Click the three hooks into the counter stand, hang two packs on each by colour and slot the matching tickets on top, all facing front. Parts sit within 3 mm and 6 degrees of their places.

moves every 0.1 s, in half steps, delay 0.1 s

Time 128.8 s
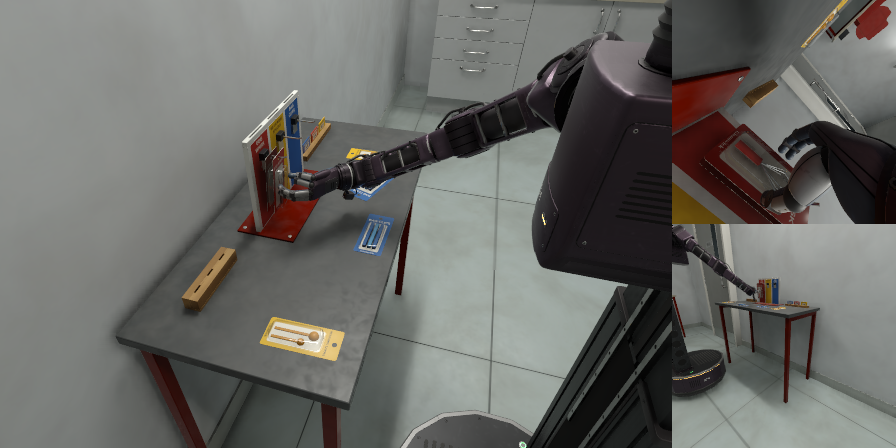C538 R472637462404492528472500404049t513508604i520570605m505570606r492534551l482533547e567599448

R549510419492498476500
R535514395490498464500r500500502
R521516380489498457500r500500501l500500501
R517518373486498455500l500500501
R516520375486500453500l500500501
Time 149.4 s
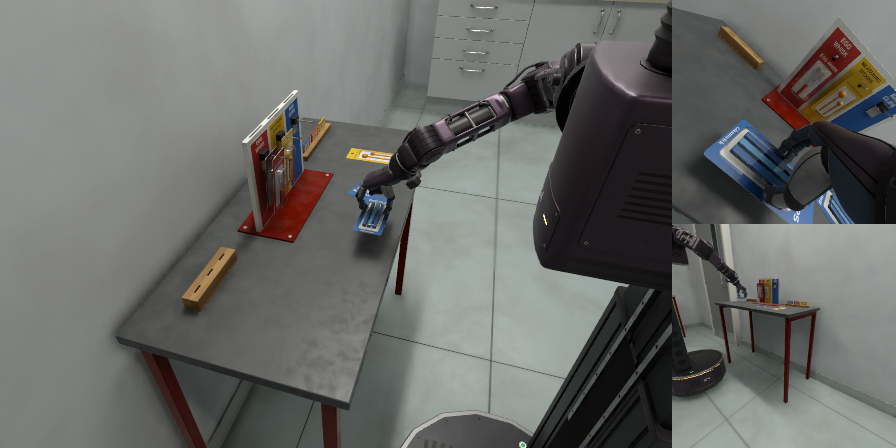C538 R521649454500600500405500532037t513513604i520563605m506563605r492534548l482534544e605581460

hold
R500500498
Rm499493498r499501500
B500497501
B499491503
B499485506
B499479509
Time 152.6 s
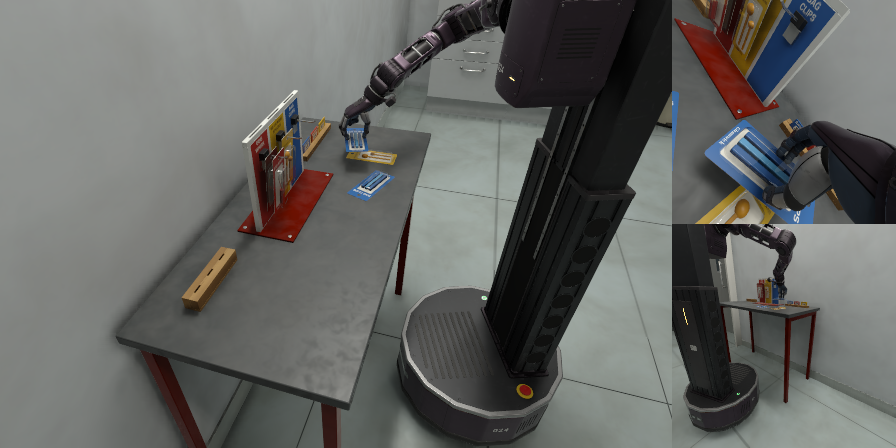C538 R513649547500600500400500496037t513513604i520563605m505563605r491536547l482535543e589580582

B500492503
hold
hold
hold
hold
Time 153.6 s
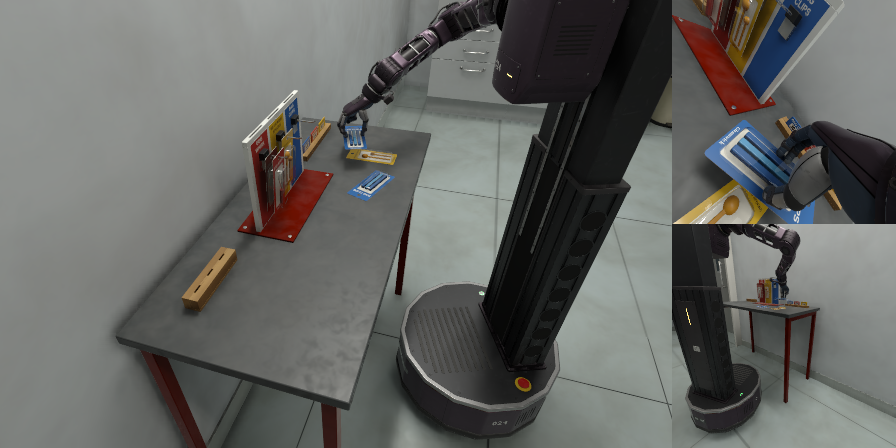C538 R512649549500600500400500495037t513513604i520563605m505563605r491536547l482535543e587580586

R512486441541468511500
R514486433546464514500
R510484433548462517500
R508484434549462519500
R503486436547462523500
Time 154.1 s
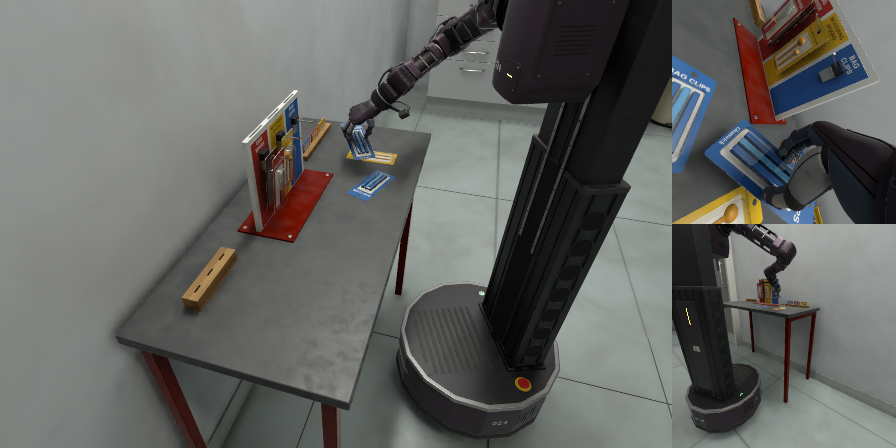C538 R515645536484593533406496466037t513513604i520563605m505563605r491536547l482535543e586591581

R499486439546462525500
R492486442544462528500
R484488444541462532500
R479490449539462533500t500513498i499494499m500494499
R472488450538460535500
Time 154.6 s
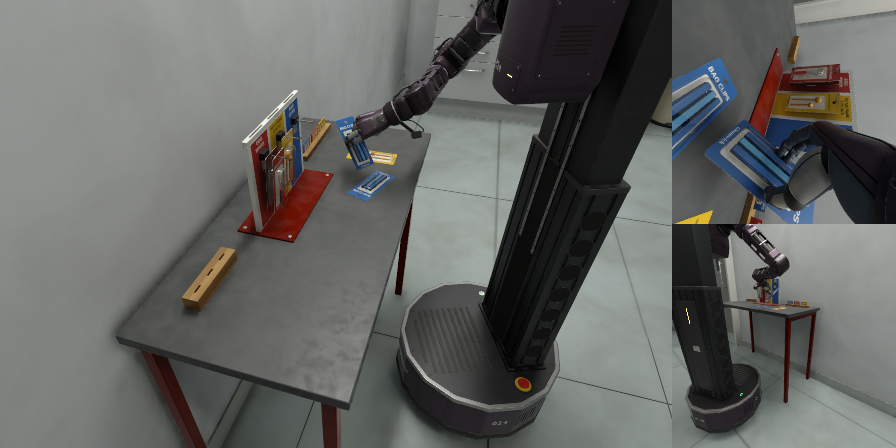C538 R512641521448565555425496434037t513513604i520563605m505563605r491536547l482535543e584603571

R465488455536462539500
R456490460531462540500
R448488462527462543500e479502492
R445488466525462543500
R454492474520468536500
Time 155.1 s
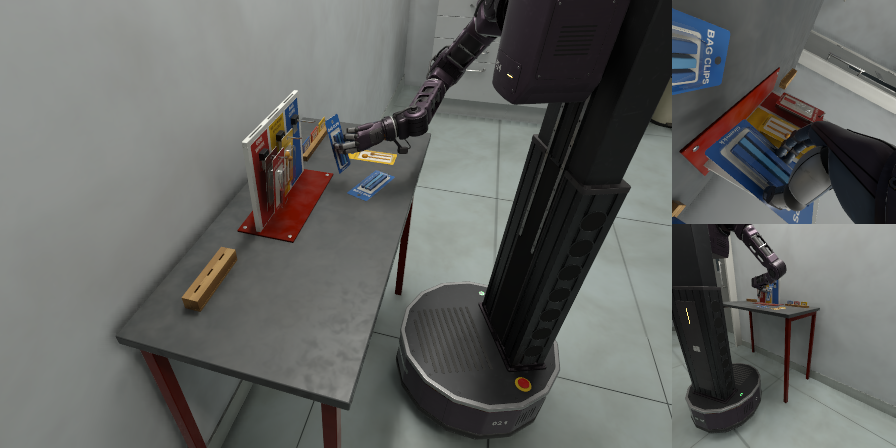C538 R501636510414523545453498412037t513513604i520563605m505563606r491536547l482535543e581607567

R467494480514476525500
R482496489508486514500
hold
R500500498
hold
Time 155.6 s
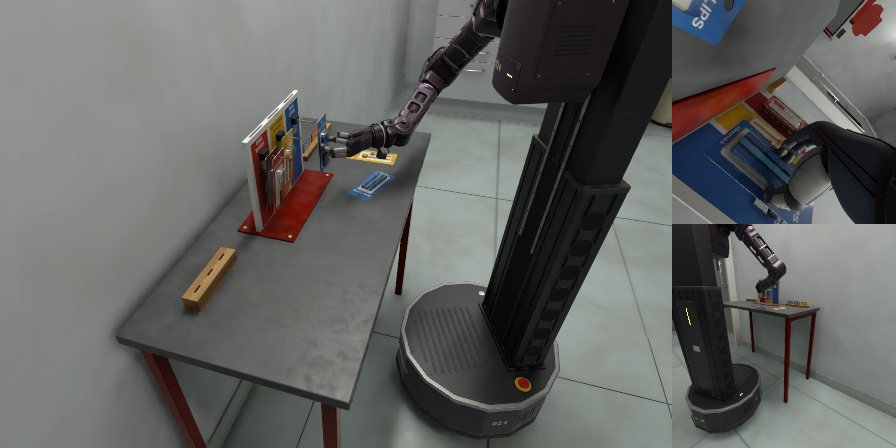C538 R493634505404500529471500404037t513513604i520563605m505563606r491536547l482535543e577607565

hold
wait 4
R487498504502498502500
R472498509503496505500
R466502510503498507500
R466506508503500509500
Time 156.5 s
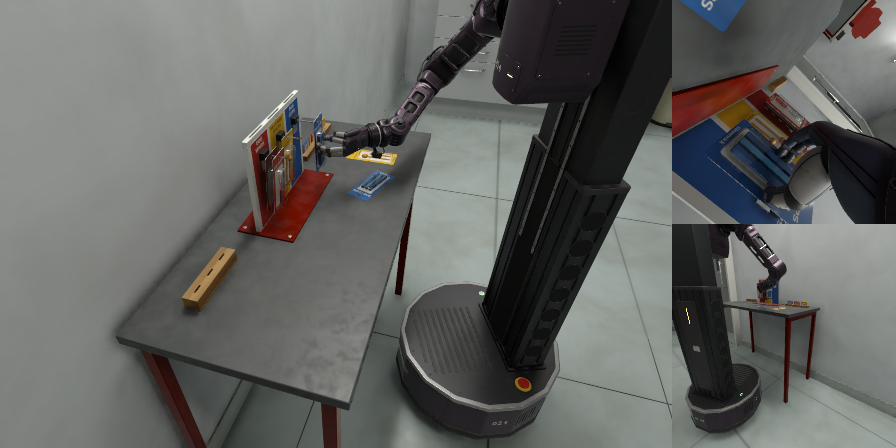C538 R490634506404499528472501404037t513513604i520563605m505563606r491536547l482535543e576606565

R466506510503500509500
R466504510503500507500
R466502510501500504500
R468502509502500502500
R479500504
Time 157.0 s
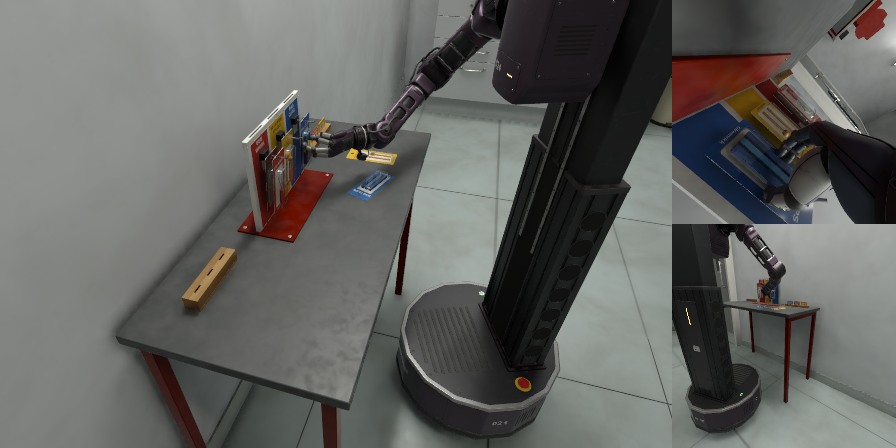C538 R480635509404492528472501404037t513513604i520563605m505563606r491536547l482535543e571607562

hold
hold
hold
hold
R502504498
R502506498t501509499i499496500m500495499
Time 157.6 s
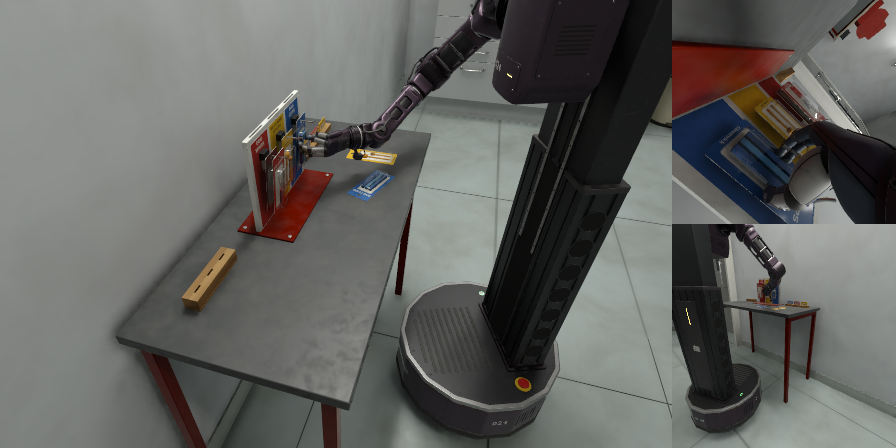C538 R478635510404491528472501404037t513513604i520563605m505563606r491536547l482535543e570607561

Rt500503500i500499500m500498500
Rt500499500i500501500m500501500
Rt500497500i500503500m500503500
Rt500497500i500504500m500504500
hold
Rt500499500m500503500r500500501l500500501
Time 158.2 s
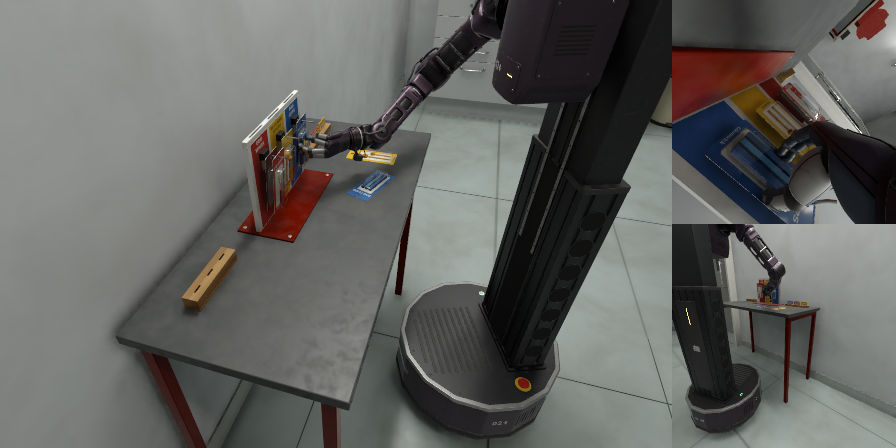C538 R478636510404491528472501404043t512511604i520566605m505566606r491536547l482535543e570607561

Rr501497503l500499503
R505500497t500498500i500503500m500503500r500498505l501497504
R524498490r500499503l501499504
R548496484r500500502l500500503
R571500478499496496500r500500502l500500502
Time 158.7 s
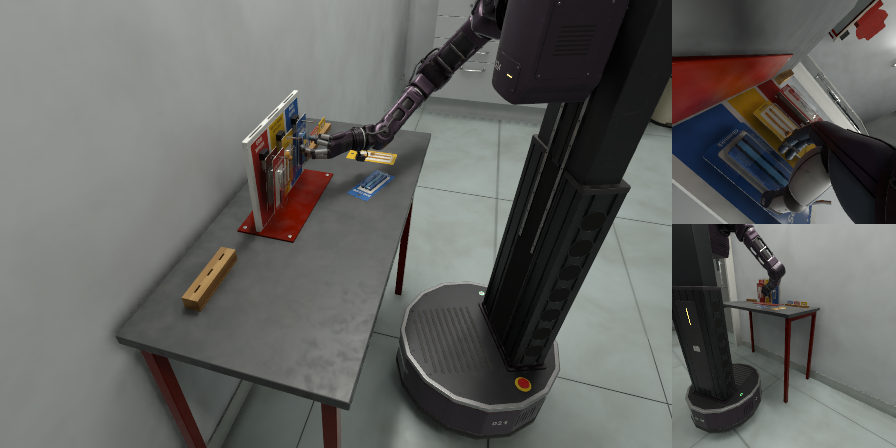C538 R482636509404492528472501404049t512508604i520570605m505570606r491534552l482533547e571608561

R579504478498490487500e533486530
R567510488497480471500r500500502l500500501
R549514497496470457500r500500502l500500501
R536514502497464451500
R532514504499462449500l501500501
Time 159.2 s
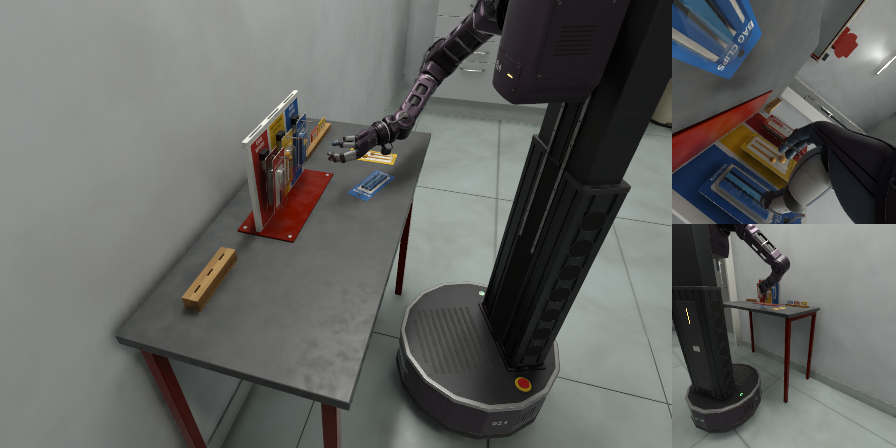C538 R498639505402516511489503401050t512508604i520570605m505570606r492533554l482533549e578601571

R530514501502462445500
R528514501506464446500
R524512500508468453500r500500501
R520510502507470459500
R520510502509472459500
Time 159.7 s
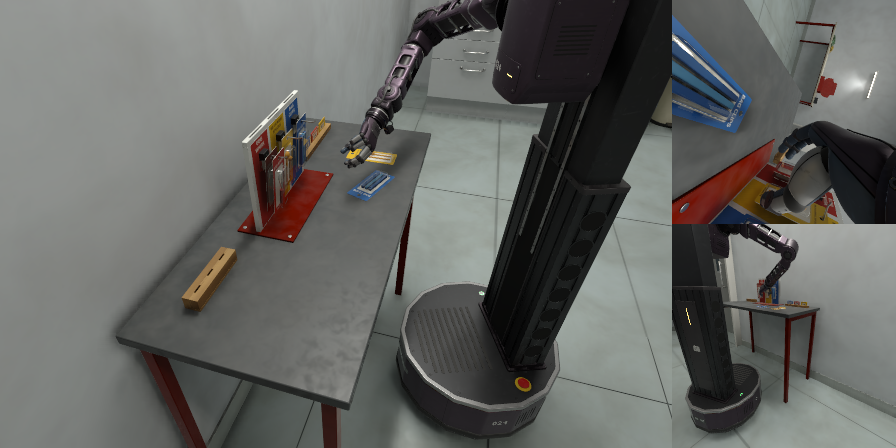C538 R507644505420557484523505403050t512508604i520570605m505570606r492533555l482533550e568582580

R520512502513472460500
R520514504516470458500
R522516504520468455500
R522516502525466454500e419446443
R522516500528464454500e426464436
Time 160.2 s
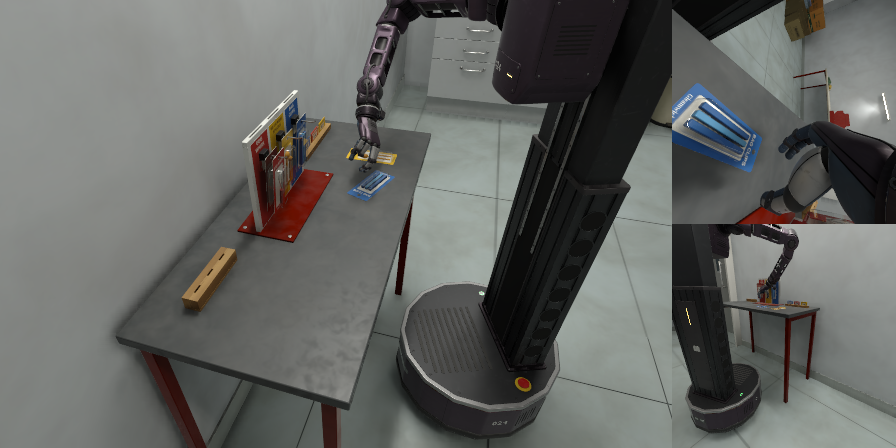C538 R514649505453585475550502413050t512508604i520570605m505570606r492533556l482533550e548563574

R525518498532464457500e438486436
R525518498533464461500e446500436
R521516498533468465500e456510439
R519512497527474472500e468516450
R515510497520480479500e478520462
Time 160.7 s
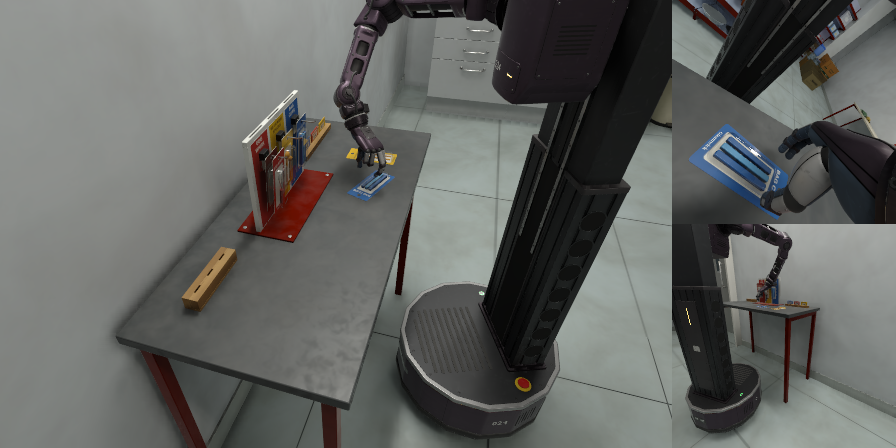C538 R522654506492599493575501433050t512508604i520570605m505570606r492533556l482533550e533560558

R509506495512488488500e488514478
hold
hold
hold
R502516498
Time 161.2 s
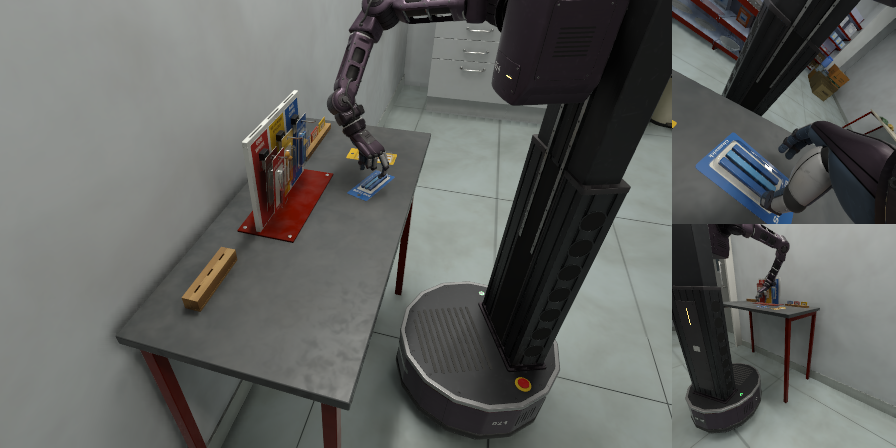C538 R523655506500600500579500439050t512508604i520570605m505570606r492533556l482533550e530562552

R502532498e510538502
R502536498e513546504
R502532500t500505500i500495500m500495499e513538504
R502528500
R502522500t500505500i500495500m500495500
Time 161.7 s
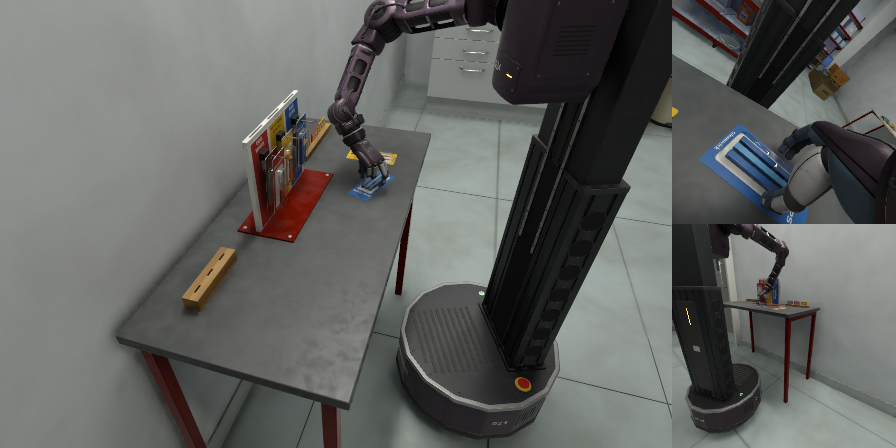C538 R524663506500600500579500439046t512510605i520568605m505568605r492533556l482533550e532570552

R502512498t500504500i500495500m500495500
Rt500504500i500495500m500495500
Rt500499500i500498500m500498500
Rt501505500r500500499
Rt501510499i500497499m500497499r500500498l500500498
Rt501514498i499495499m500496499r500500497
Rm500495498
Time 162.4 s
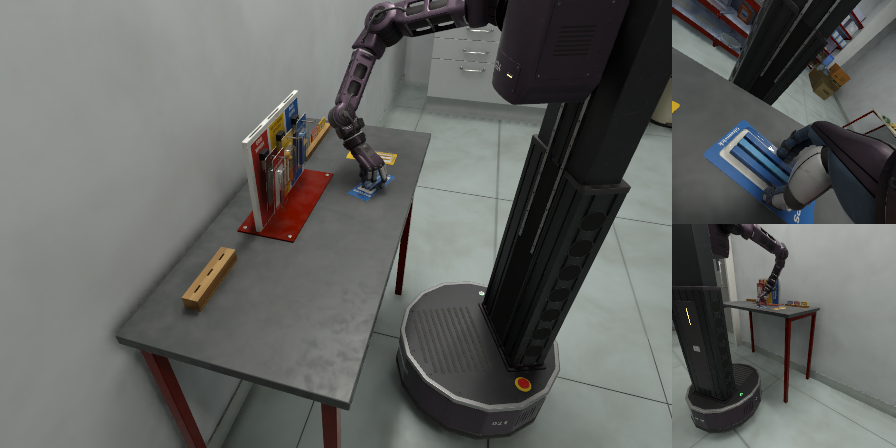C538 R524665506500600500579500439039t513512605i520564605m505564605r492533555l482533550e532573552

Rt501513498i499493499m500493498r500500498l501500498
R500496498r500500498
R500476498497502504500r500500498l501500498
R496456499493506507500r500500498l500500498
R488452500482518519500
R480460500474532530500r500500498l500500498
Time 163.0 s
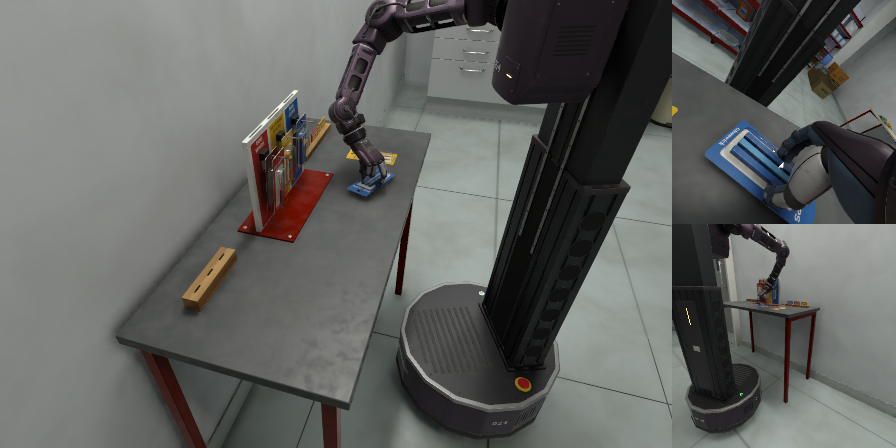C538 R523661506498600498578500438037t513514605i520563605m505563605r492533551l483533546e533569555

R475466502469538537500
R473470501469538539500
R474474499472536542500
R472474497476538544500t500513498i500493499r500501499l500501499
R472474497477538547500
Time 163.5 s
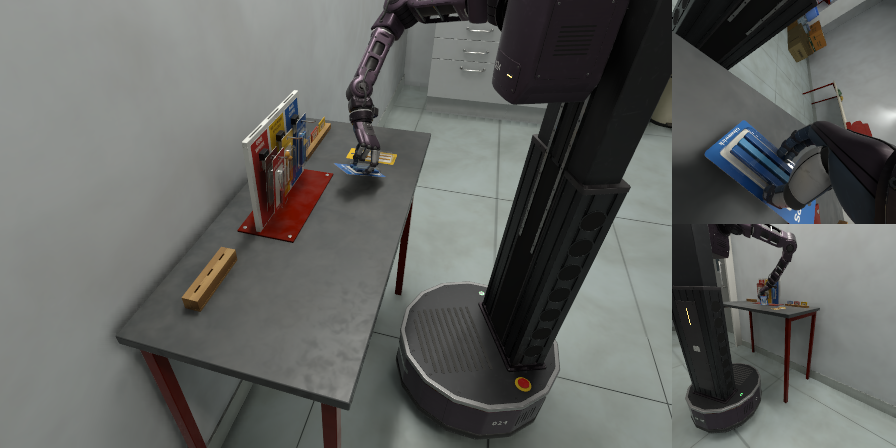C538 R515651506462590479554503416037t513514605i520563605m505563605r492533549l482533544e547567572

R472476497479538547500
R474476495483536548500
R475476493487536550500r500501499l500501499
R473476493491538551500
R471478493491538551500
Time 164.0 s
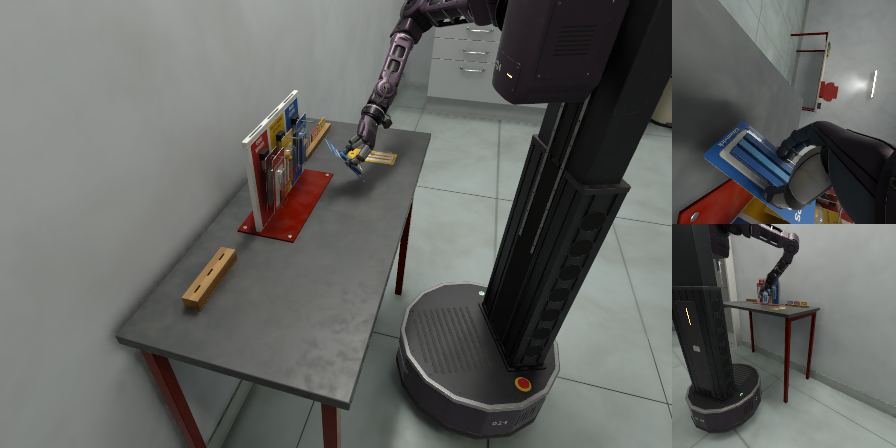C538 R506644506422561486521503402037t512514605i520563605m506563605r492534548l482534543e559573579

R469478490495538552500
R467478490501538551500t501513498r499501500
R469480490504536547500e481552460
R471484491504534543500e479552456
R477486492505528538500e485544461
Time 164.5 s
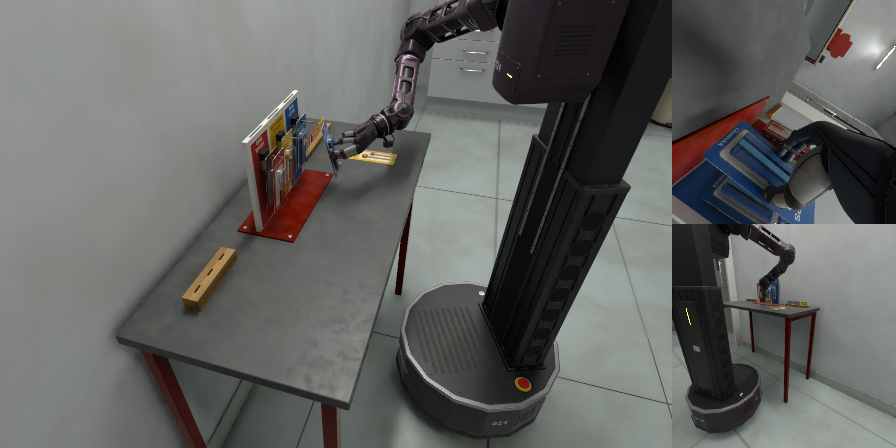C538 R497637505403520515485502401037t512514605i520563605m506563605r491535547l482535543e558585573

R485488495505520527500
R492492497501512514500
hold
hold
R500500498502500500500
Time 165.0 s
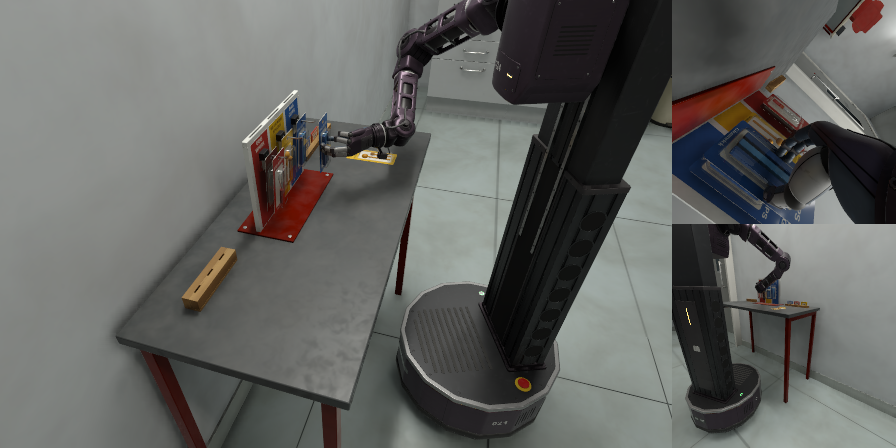C538 R493634505405500531469499405037t512514605i520563605m506563605r491535547l482535543e556593566

hold
hold
R485500503498498500500
R472500509498496500500
R466504510500496502500
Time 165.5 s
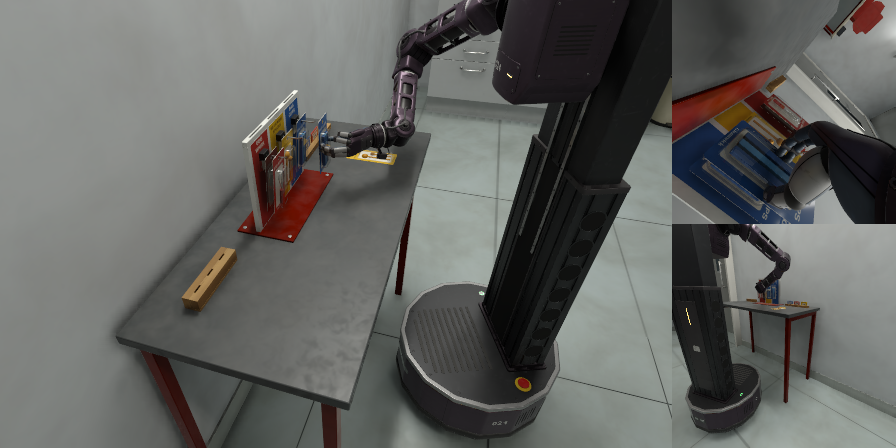C538 R492634505405500530470499405037t512514605i520563605m506563605r491535547l482535543e556592566

R468506509501498506500
R468506509503500509500t502513498m499494499r500501499
R470506509503500509500
R481504505
hold
